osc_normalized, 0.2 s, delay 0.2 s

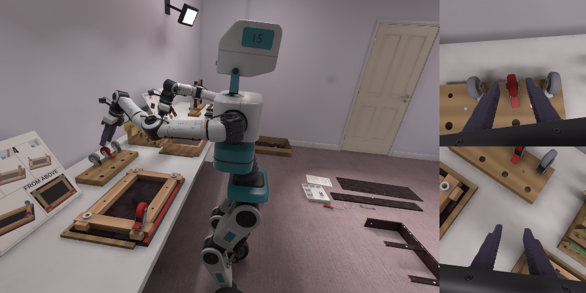R 485 -56 169, 31 15 -94, 43 -90 0, 40. L 707 56 128, 43 2 -90, 8 -100 1, 49. Base. Camera 3 999 569, 11 -92 -39, -99 -14 6

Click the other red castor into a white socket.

[0.000, 0.000, 0.000, 0.000, 0.000, 0.000, 0.38, -0.005, 0.003, -0.038, 0.000, 0.000, 0.000, 0.24, 0.000, 0.000, 0.000]
